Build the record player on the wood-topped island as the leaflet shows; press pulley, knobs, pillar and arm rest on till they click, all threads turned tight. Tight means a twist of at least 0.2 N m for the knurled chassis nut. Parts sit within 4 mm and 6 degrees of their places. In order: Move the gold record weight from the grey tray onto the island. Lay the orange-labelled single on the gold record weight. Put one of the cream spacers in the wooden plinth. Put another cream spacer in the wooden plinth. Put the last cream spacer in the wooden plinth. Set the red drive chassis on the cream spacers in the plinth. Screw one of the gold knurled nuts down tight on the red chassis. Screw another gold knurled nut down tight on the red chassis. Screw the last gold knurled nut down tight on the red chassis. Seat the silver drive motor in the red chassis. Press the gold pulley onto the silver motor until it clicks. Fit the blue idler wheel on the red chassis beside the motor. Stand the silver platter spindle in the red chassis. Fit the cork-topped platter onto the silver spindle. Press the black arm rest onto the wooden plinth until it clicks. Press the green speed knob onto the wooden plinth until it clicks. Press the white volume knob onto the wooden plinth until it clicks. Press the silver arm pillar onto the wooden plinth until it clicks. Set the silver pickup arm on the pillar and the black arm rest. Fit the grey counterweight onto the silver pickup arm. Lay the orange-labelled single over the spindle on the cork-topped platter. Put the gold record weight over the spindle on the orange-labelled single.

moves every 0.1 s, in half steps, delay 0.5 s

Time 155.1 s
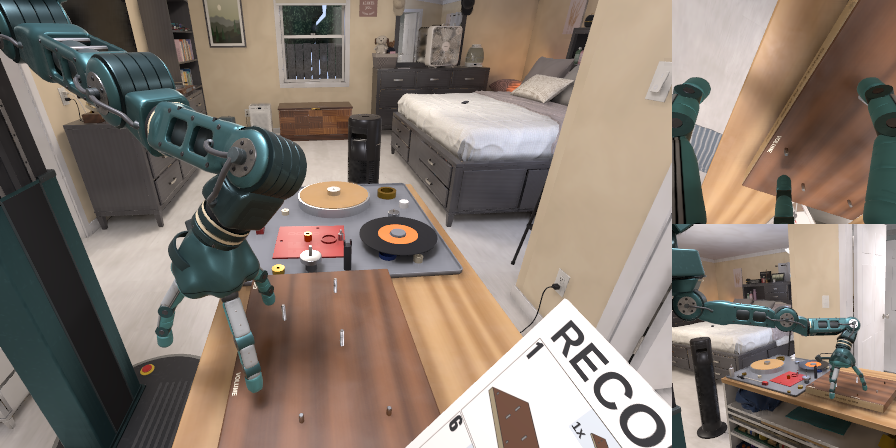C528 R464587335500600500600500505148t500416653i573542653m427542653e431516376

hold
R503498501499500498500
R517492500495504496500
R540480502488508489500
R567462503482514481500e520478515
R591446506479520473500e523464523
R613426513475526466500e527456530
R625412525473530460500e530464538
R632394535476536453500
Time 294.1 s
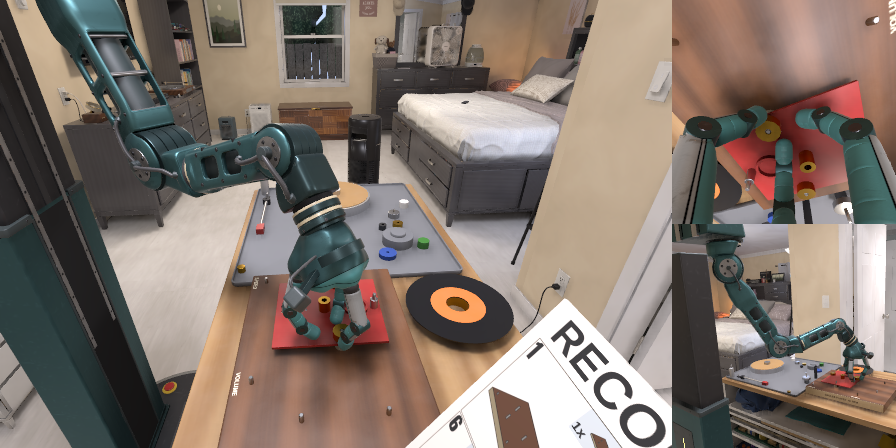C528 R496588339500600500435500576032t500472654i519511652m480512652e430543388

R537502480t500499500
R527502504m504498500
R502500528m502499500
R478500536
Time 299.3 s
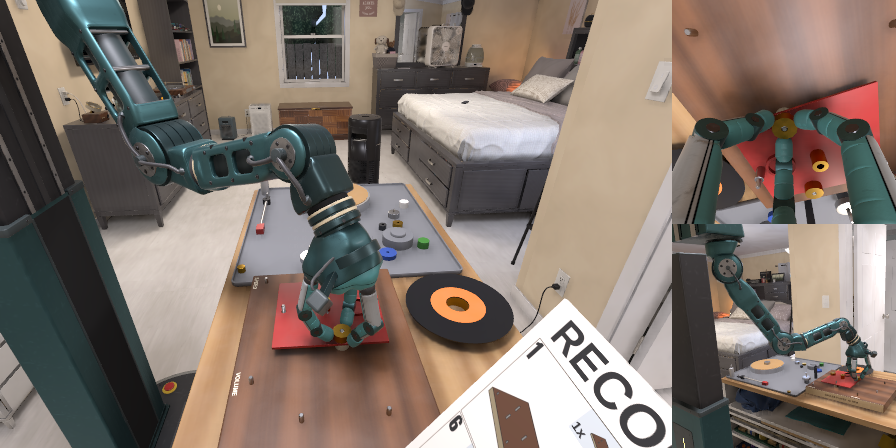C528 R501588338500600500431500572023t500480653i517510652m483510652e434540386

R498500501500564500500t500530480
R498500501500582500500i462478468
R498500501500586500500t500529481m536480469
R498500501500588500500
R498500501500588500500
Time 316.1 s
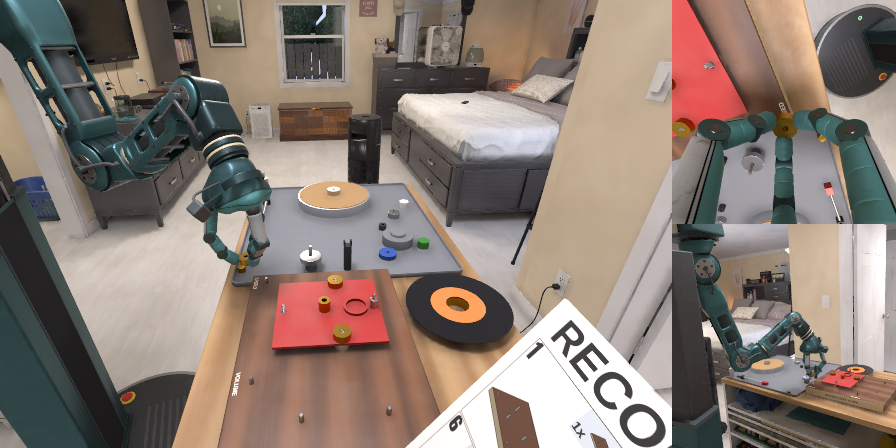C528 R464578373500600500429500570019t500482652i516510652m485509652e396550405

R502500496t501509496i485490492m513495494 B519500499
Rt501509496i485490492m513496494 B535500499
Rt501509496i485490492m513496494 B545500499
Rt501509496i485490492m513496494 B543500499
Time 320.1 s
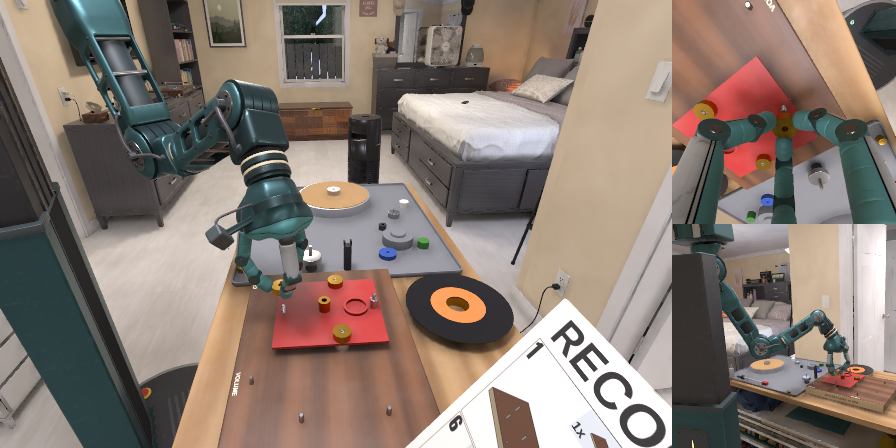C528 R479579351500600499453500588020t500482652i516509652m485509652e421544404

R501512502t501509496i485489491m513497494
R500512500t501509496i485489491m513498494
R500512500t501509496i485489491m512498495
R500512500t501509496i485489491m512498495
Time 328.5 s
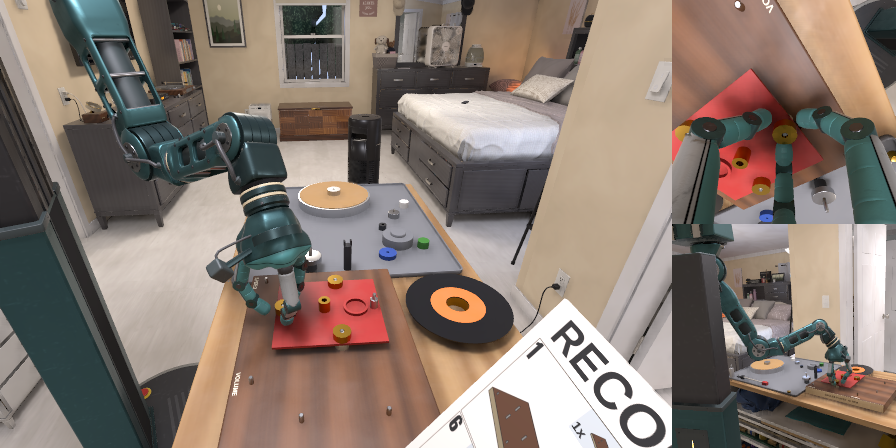C528 R479588349500600501453500588032t500477653i520512652m477514653e419545403

R511500553
R506500542i495497499
R488502522
R474502493i498499500
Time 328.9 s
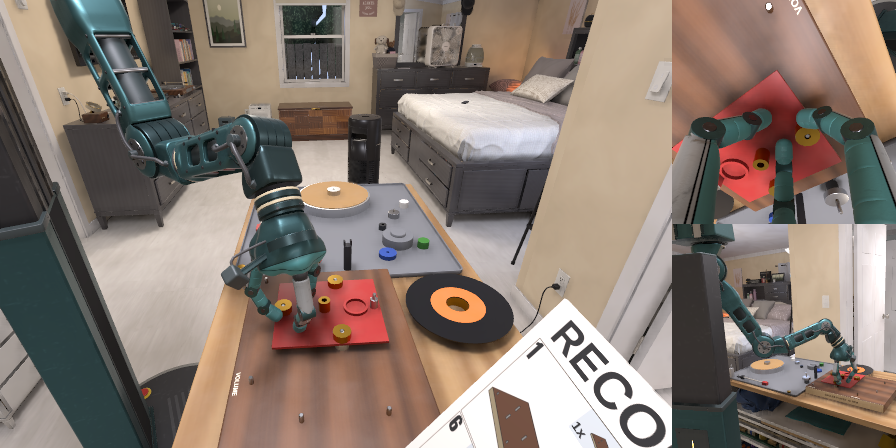C528 R483588346500600500453500588030t500477653i520512652m480512652e423543402

R470500470
R458500473
R448502487t500503499
R461500488t500505498
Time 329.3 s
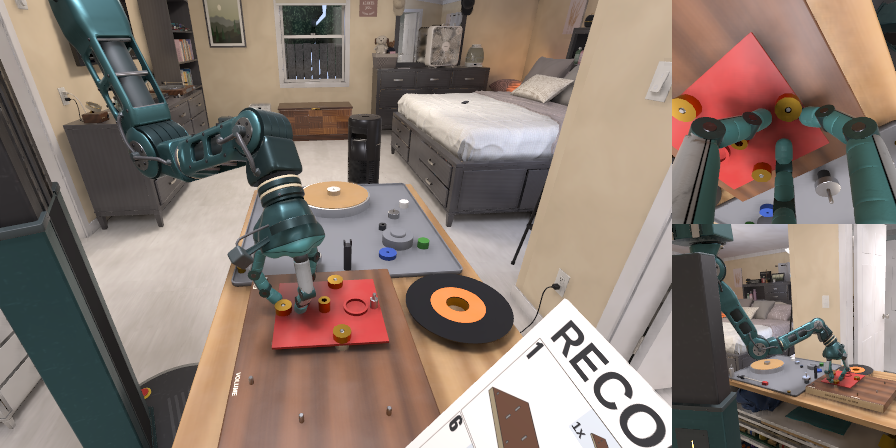C528 R483588356500600499452501588031t500477653i522512653m480511652e420545407

R486500478t500506498
R521498481t500502499
R541502489t500499500
R546500479
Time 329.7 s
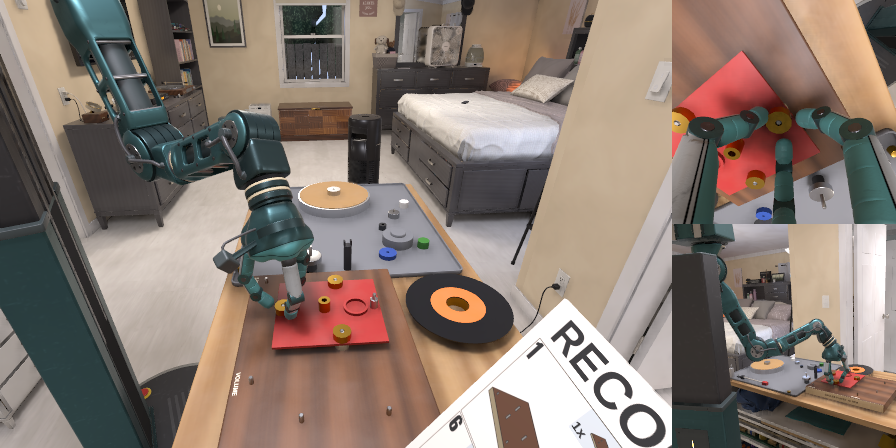C528 R478588353500600500452501588032t500473654i520511653m480511652e417546407

R536500461
R532500472
R526500499m506497498
R506498527m502499499
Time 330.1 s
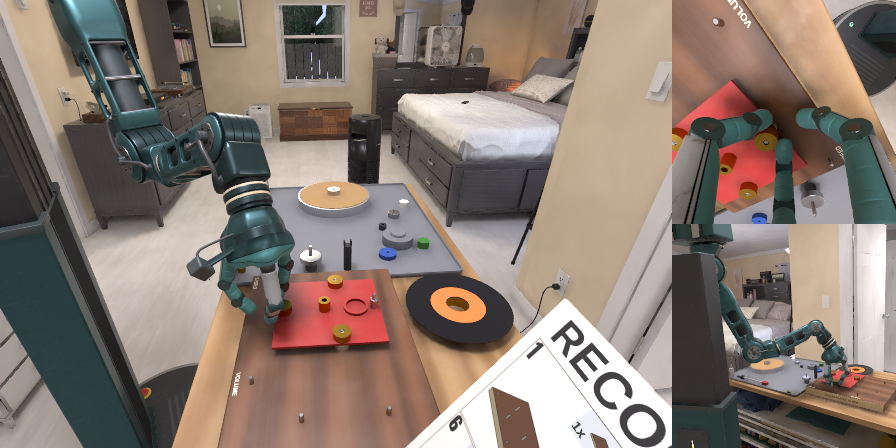C528 R473588350500600500453500588029t500478652i520511653m480511652e416546405

R488498544
R496500551
R513500552i498499499m499500501
R507500539i496498498
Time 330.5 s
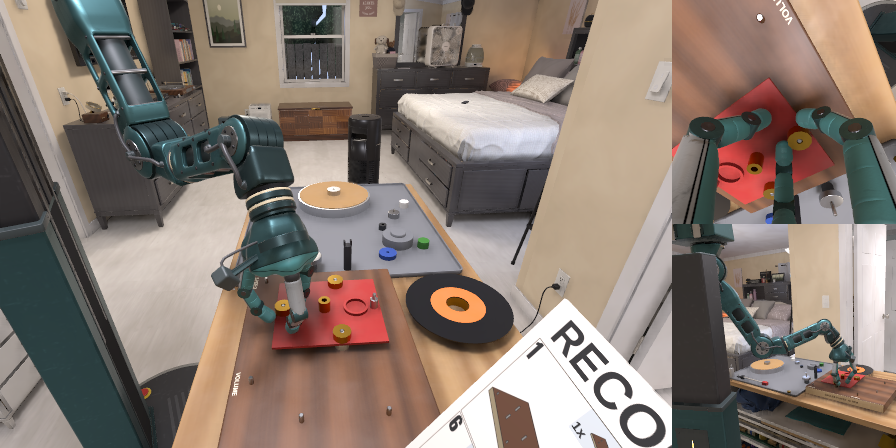C528 R481588345500600500453500588031t500477652i520511653m478512653e422543401

R488502522i495497497
R474502493i498499499
R470500470
R458500473t500501500i501500501
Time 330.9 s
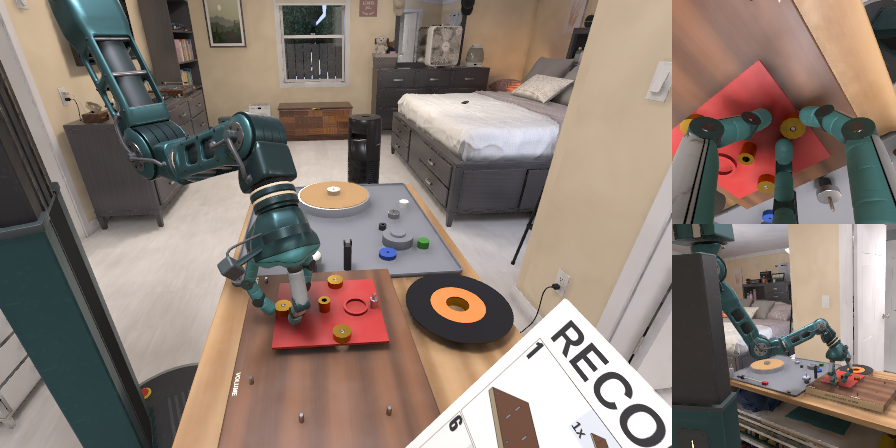C528 R481588351500600500453500588033t500476652i524514654m480511652e421545405

R449500489
R461500488t500505499
R486500478t500507498
R520500479t500502500
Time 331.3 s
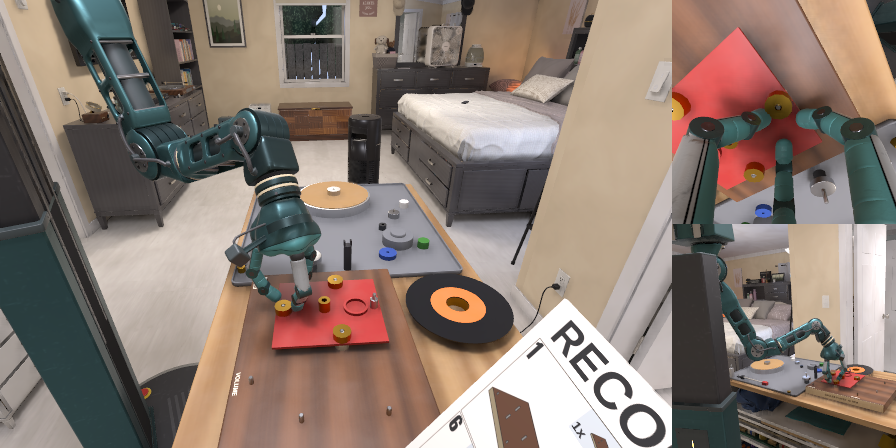C528 R481588356500600500452500588030t500476652i520511652m480512653e418546407

R540502488
R544500480t500499500
R538500463t500499500m502499499
R533500473m505497498
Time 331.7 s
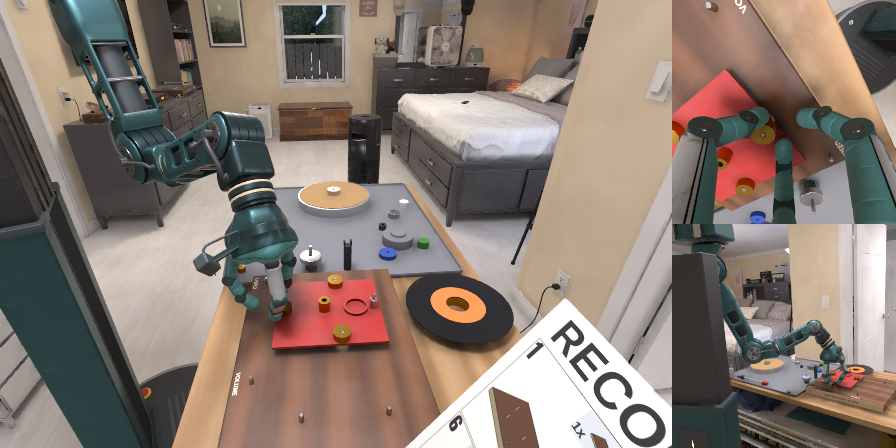C528 R473588352500600500453500588031t500475653i520512653m480512653e414547407

R525500498
R508498526m502499499
R489498541
R497500550
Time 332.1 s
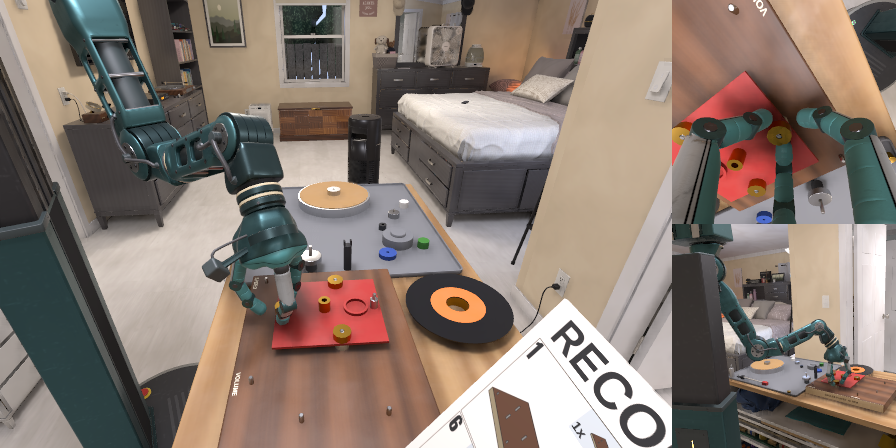C528 R478588349500600500452500588033t500477653i520512653m476514654e419545404

R512502550i497498499
R507500539i495497498
R487502521i495497498
R474502493i498499499
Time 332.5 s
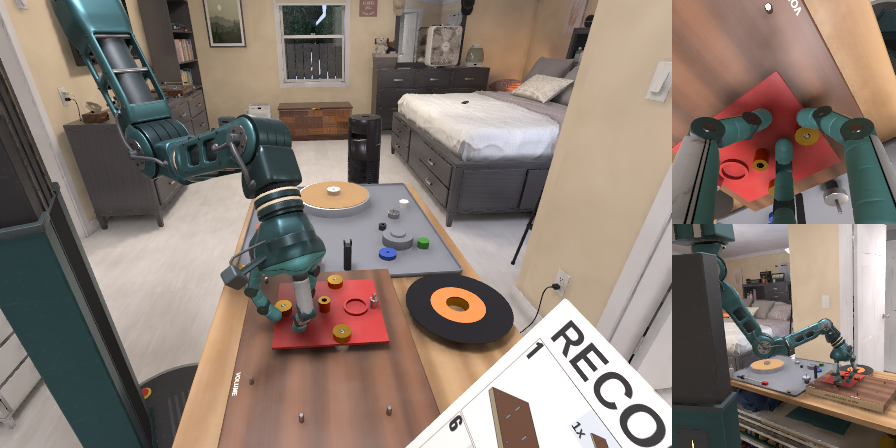C528 R483588346500600500453500588030t500477653i520512653m480511652e423543402

R469500472
R458498473
R452500486i501500501
R486500493t500505498
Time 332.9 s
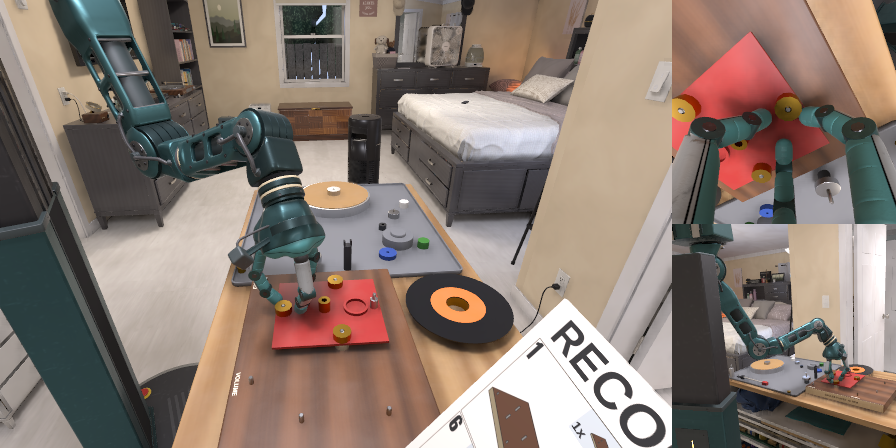C528 R483588355500600500453500588032t500477653i523513653m480511652e420545407

R526498492501498502500t500506498
R536494493500490500500t500505499
R519498497500484500500t500504499
R503502498500480500500t500500499
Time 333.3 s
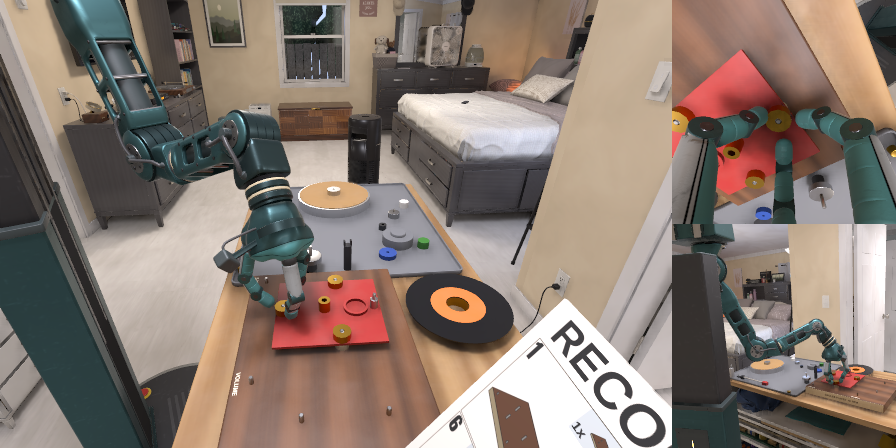C528 R478588353501600500452501588032t500472654i519511652m480511652e417546407

R497504499500480500500t500498500
R496502501500486500500
hold
hold
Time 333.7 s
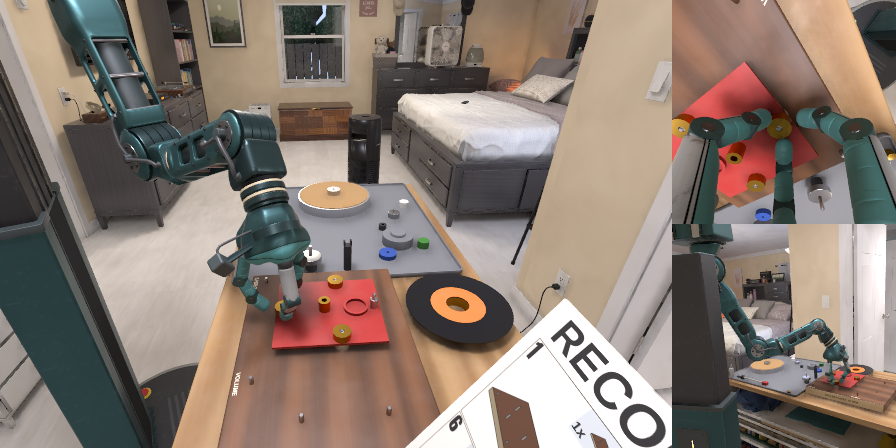C528 R478587351500600500452500587030t500477652i520512653m480511652e419545405

hold
hold
hold
R500502500
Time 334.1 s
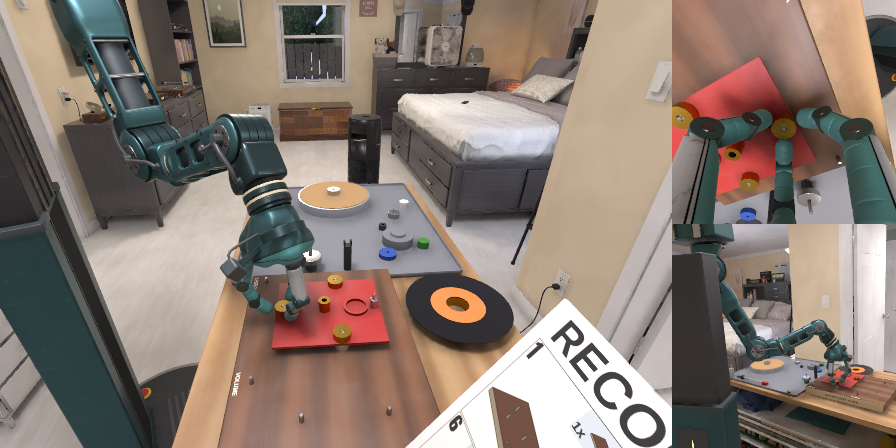C528 R479588351500600500440500580029t500478652i520512653m480511652e418546405

hold
hold
hold
Rt500504501i495497500m503498501
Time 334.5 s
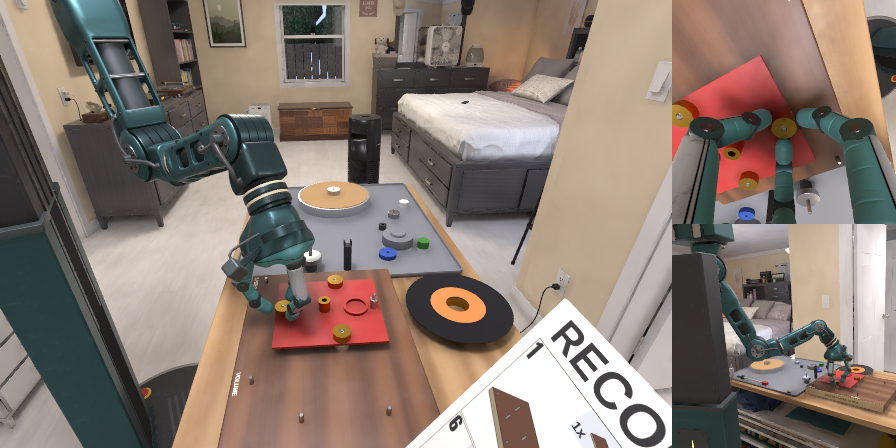C528 R479588351500600500439500579030t500477652i520512653m480511652e418546405

hold
Rt500505500i495497499m504498500
Rt500506500i498499500m505497500
R500500500t500502499i497498499m502499499
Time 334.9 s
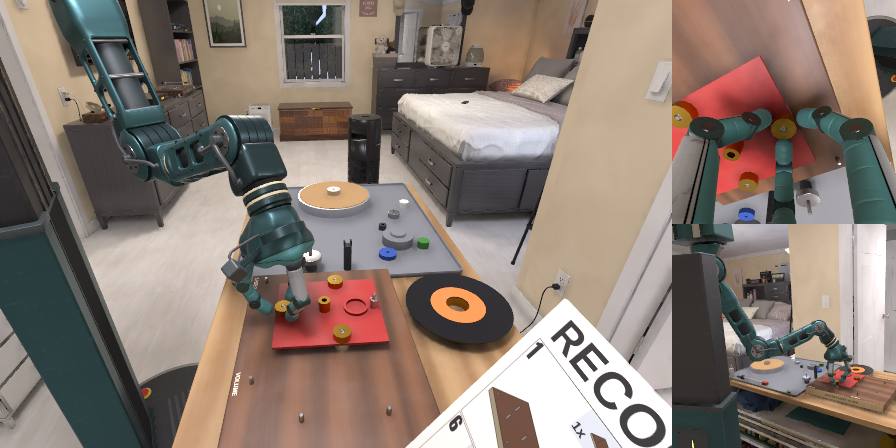C528 R479588351500600500439500580030t500477652i520512653m480511652e418546405

Rt500514493i482489489m517490490
Rt500525485i468481477m530483478
Ri469482477
R500498500499516498500
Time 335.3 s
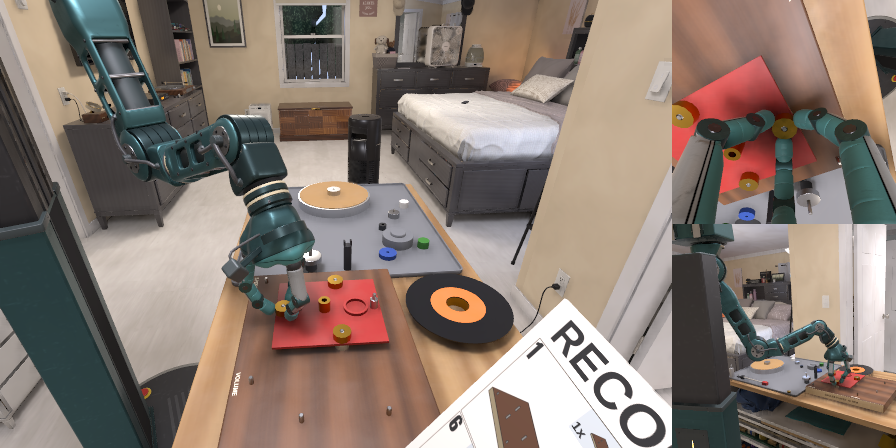C528 R479588351500600500439500579023t500480653i517510653m483510653e418546405

R500498500499544498500
R500498500500568500500
R500498500500576500500
R500498500500576500500t500524486i468481476m530483478
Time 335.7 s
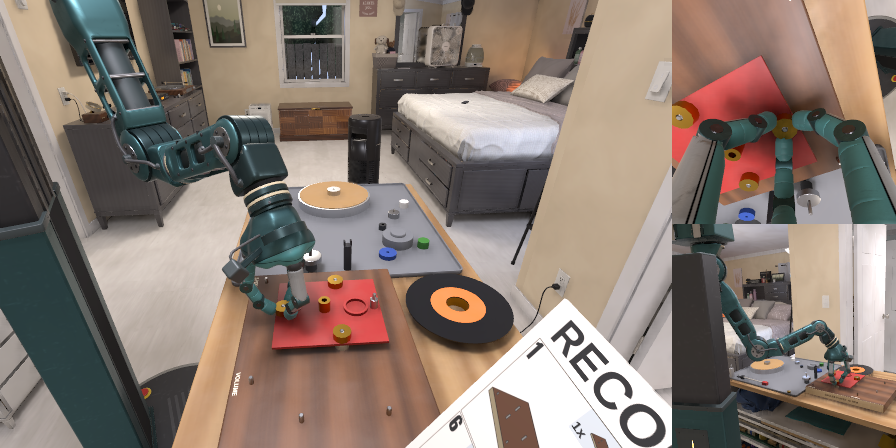C528 R479588351500600500439500579018t500483652i516509652m485509652e418546405

R500498500500576500500t500526484i466480473m531482476
R500498500500576500500t500527483i464479470m533481473
R502498503500576500500t500528482i461478466m538479468
R504498507501578497500t500526482i459477464m540478466
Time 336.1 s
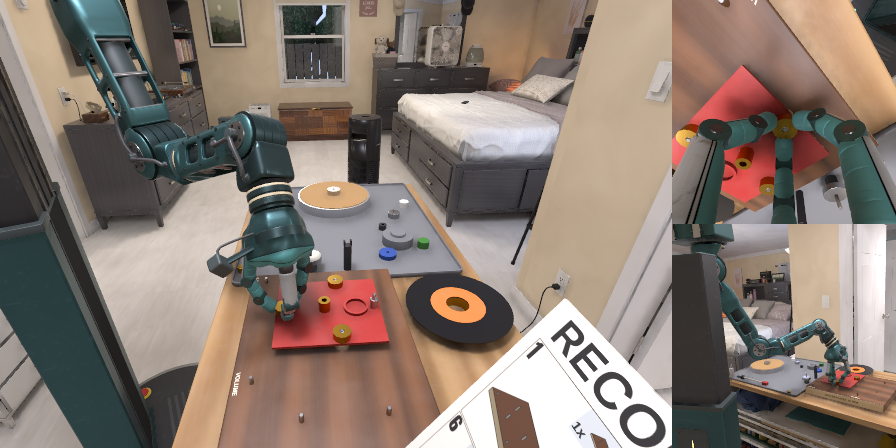C528 R479588351500600500469500595018t500483652i516509652m485509652e420545405

R507500510501578497500t500520486i459477462m542477463
R511500512501578497500t500515488m542476464
R516500513501578497500t500513490
R519500514501560497500t500511492i459477463
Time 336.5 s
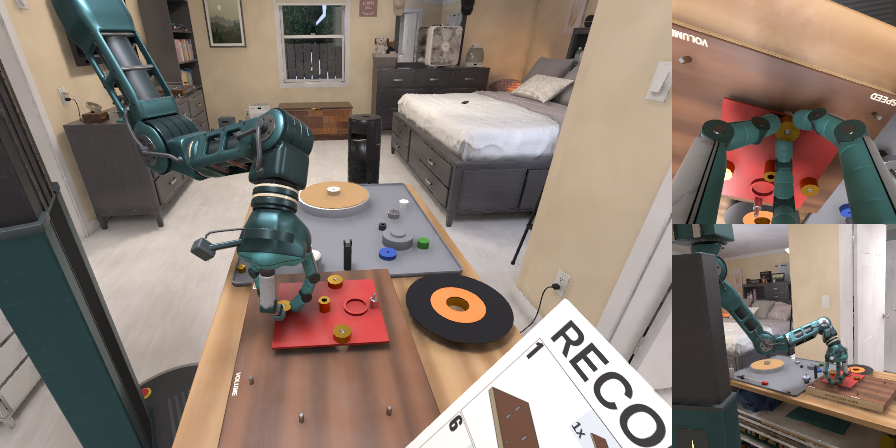C528 R479588350499600500515500599018t500487651i516510653m483510652e427541403

R519500511501530497500t500499502i461478465
R520500508502508496500t500497504m541476465
hold
R518500505
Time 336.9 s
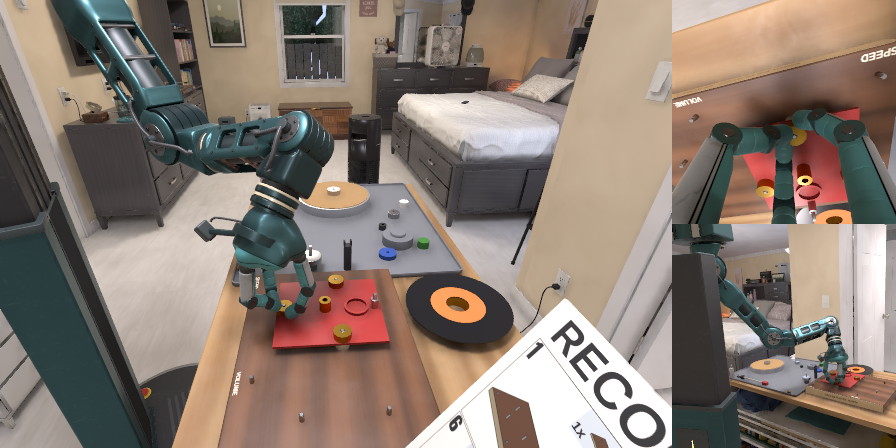C528 R477588349499600499564501577011t500501643i516509653m481511653e434536399

R506502501500500500500
Rt500501499
R507502503
hold
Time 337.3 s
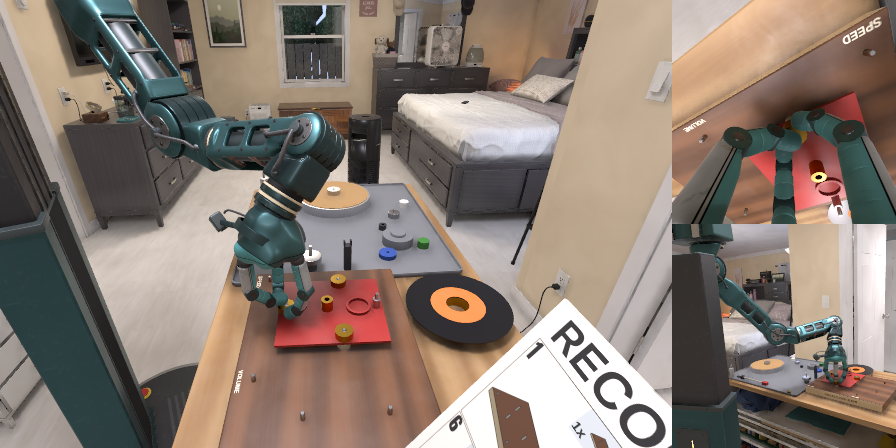C528 R477588350499600499583501556015t500509638i515509652m482510653e437532396

hold
R502500499500500500500t500499501
hold
hold
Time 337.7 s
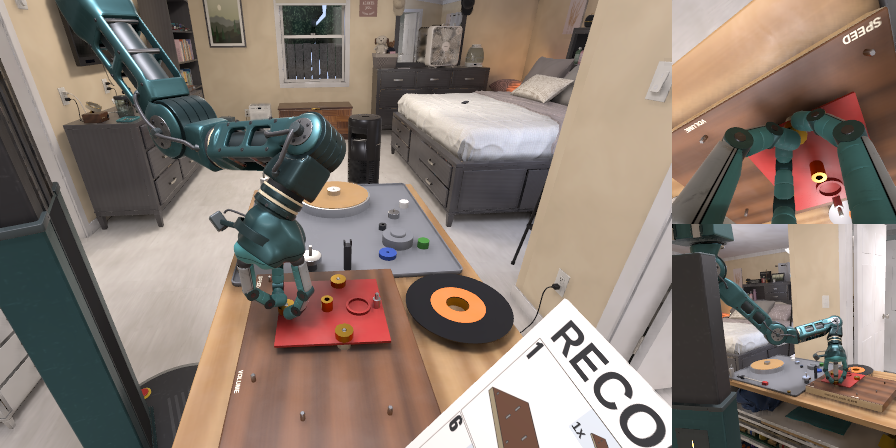C528 R477588350498600499583502556015t500508638i515509652m482510653e437533396

Rt500500499
hold
R499500498500500500500
Rt500500501
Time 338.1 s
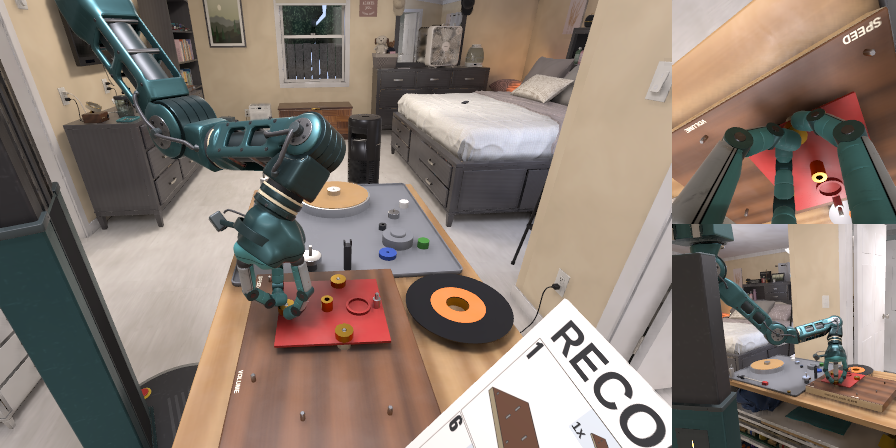C528 R477588350498600499583502556015t500509638i515509652m482510653e437533396

Rt500500501
hold
R500500500t500498502i463479467m539478467
R503502501t500489507i475486482m527484482
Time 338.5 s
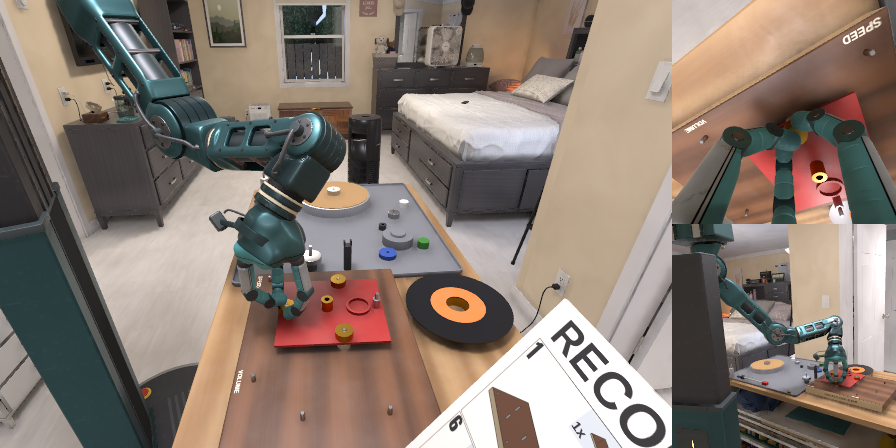C528 R477588350498600499583502556015t500509637i515509652m482510653e437533396

R506500501t500475512i496498496m506496496
R506496501t500471511i507504500m495503500
R507490503501494497500t500471510i508505500m495503500
R508482504502482496500t500458509i489494495m511494495
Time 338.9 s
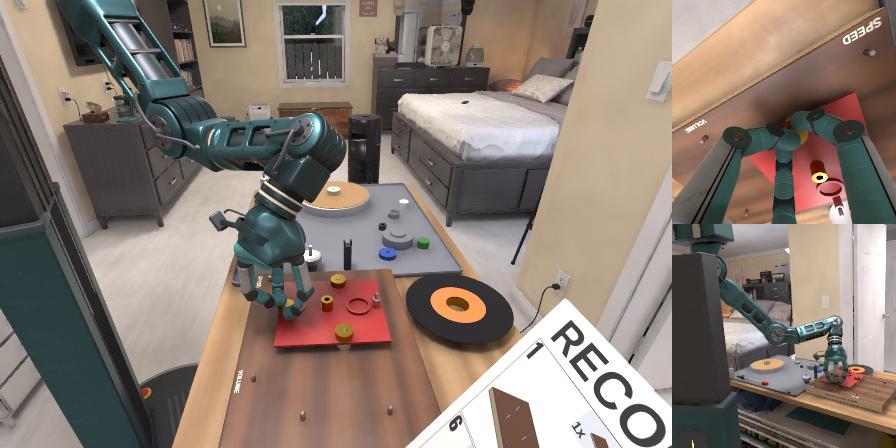C528 R477588350498600499583502556014t500508638i515509652m482510653e437533396

R507482507502460496500t500463504i476486485m524486485
R508488509503430498500t500484502i501500501m499500501
R508494509502408499500t500521496i513507505m488507505
R508498504500396500500t500526496
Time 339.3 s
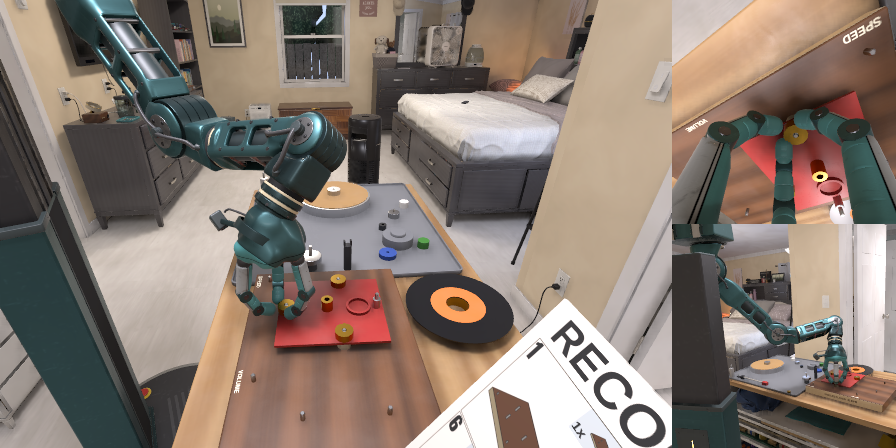C528 R477588350498600499583502556025t500483650i519511652m480512652e437532396

R507500503499394498500
R504502502499392498500m497502500
R501504502499396498500
R501506502499402498500
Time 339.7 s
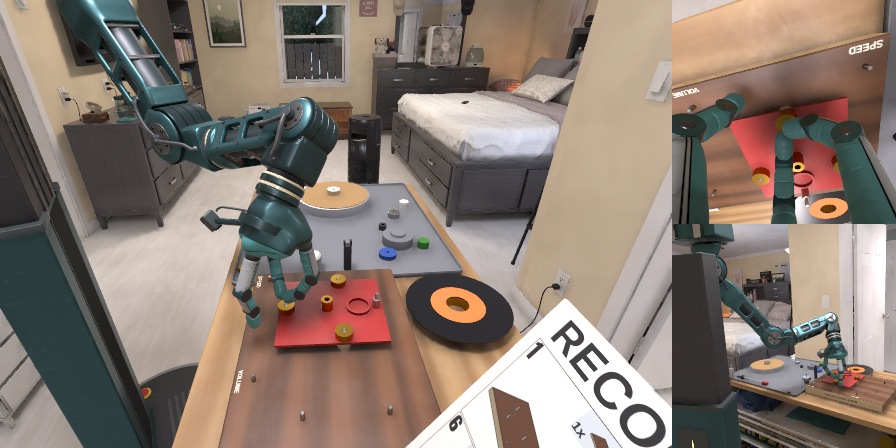C528 R479585351500600501557499582033t500450657i510506648m489506648e434536399

R500504500499422498500
R499502498499456498500
hold
hold
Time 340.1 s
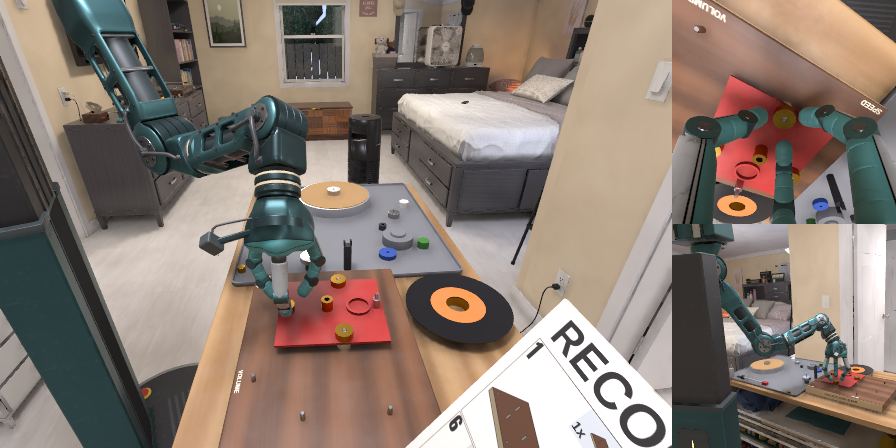C528 R481585352500600501486499599036t500473653i523513653m478513653e425542404

hold
R497502499499502503500
R496506501
R496510501
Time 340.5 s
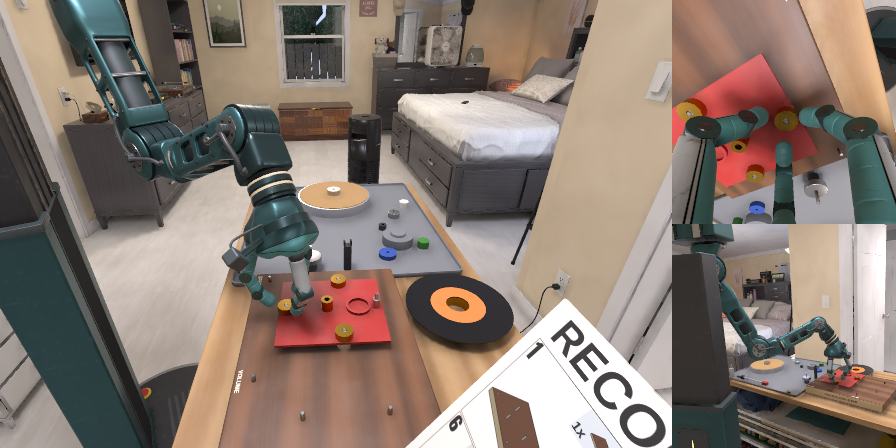C528 R481585352501600500444500583037t500473653i523513653m477513652e419545404

R498514501
R500510500
R500506500
hold
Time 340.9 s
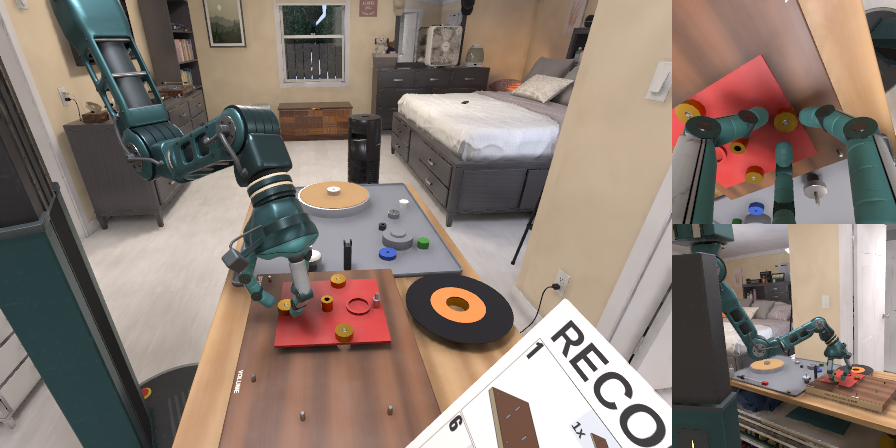C528 R481586352500600500444500583037t500473653i523513653m477513652e419545404

R500502500
hold
hold
R500500500
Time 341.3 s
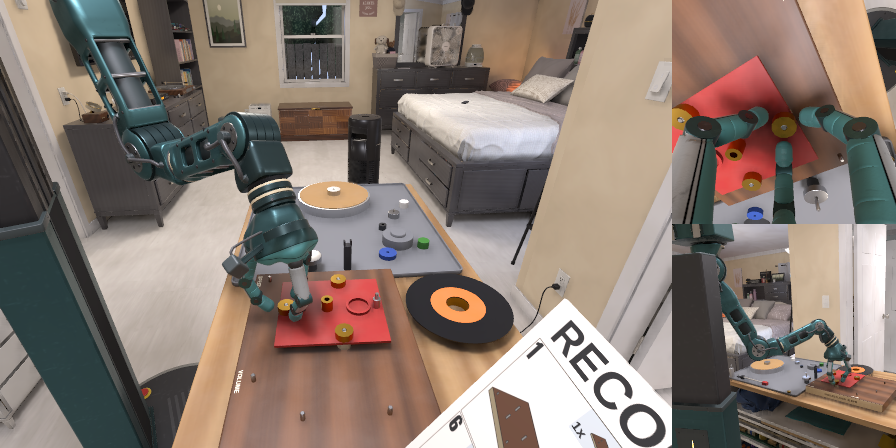C528 R480588352500600500444500583037t500473653i523513653m477513652e419545405

R500498500
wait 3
Rt500506500i495497500m504498500
hold
Rt500506500i495497500m504498500
Rt500506500i495497500m504498500
Rt500506500i495497500m504498500
Rt500501499i499500499m504498500
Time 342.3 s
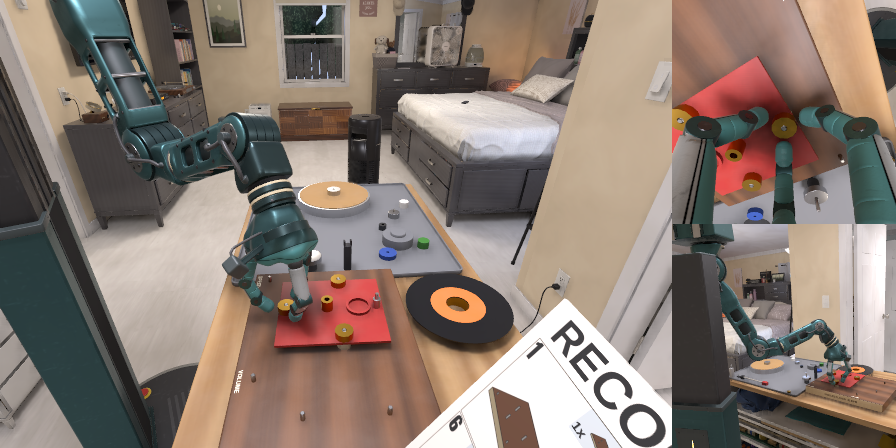C528 R480588352500600500444500583037t500473653i523513653m477513652e419545405

Rt500500499m504498500
Rt500509496i489494495m507496496
Rt500522490i474485485m521488486
Rt500528485i467481477m528484479
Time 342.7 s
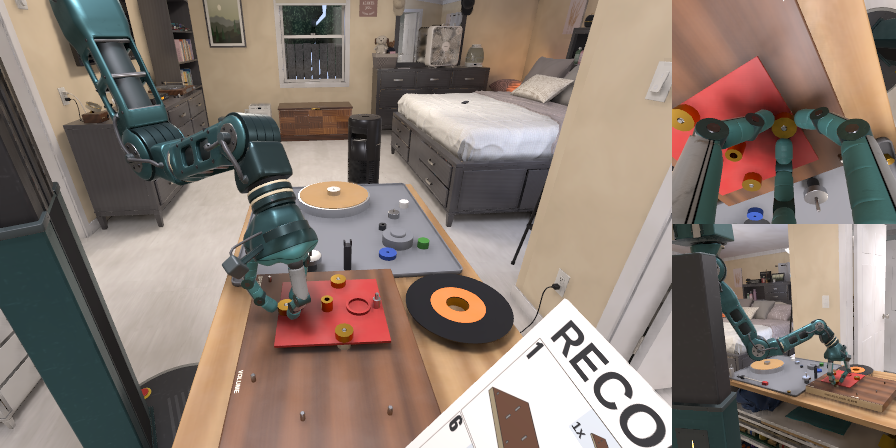C528 R480588352500600500444500583026t500480653i518511653m481511652e419545405

R500500500500518500500t500528484i467481476m530483478
R499500503500552500500t500530482i464479472m533481474
R499498503500578500500t500528482i466480473
R501498502500588500500t500526485i468481477m530483478
R501498502500590500500t500529482i465480472m533481473
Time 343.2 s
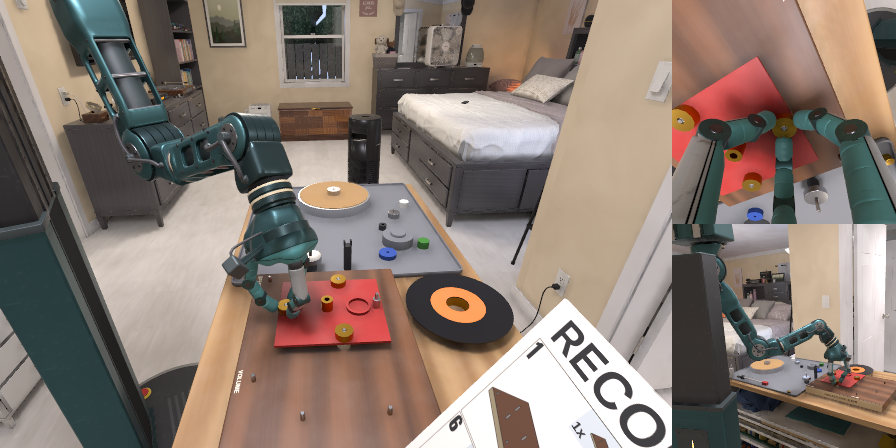C528 R480588352499600500444500583020t500482652i516509653m485509652e419545405

R501498502500590500500t500532479i462478468m536479469
R501498502498590501500t500533478i461477466m538478467
R503498501498590501500
R503498501500590500500
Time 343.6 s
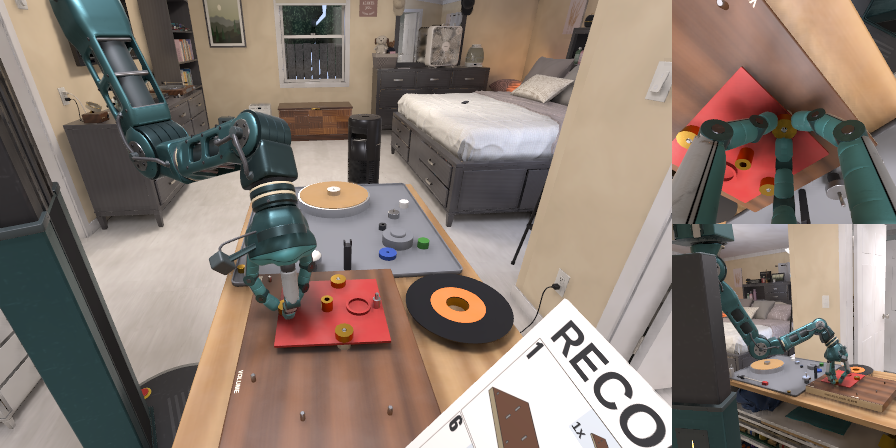C528 R480588352500600500472500596018t500484652i515509652m484509652e422544405

R502498499500590500500
R499498498501572502500t500535477m535480469
R496500498501538502500
Ri462477466m533480471
